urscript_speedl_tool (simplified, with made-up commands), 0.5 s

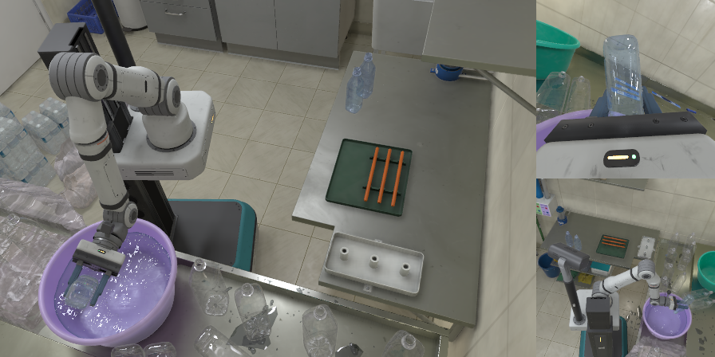R -506 925 424, -23 6 -97, -86 -48 17, 50. Camera 1892, -6 78 63, 100 8 0

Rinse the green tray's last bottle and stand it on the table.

speedl(in_tool([0.021, -0.023, -0.010, 0.28, -0.24, -1.55]), a=5)
rq_move(148)
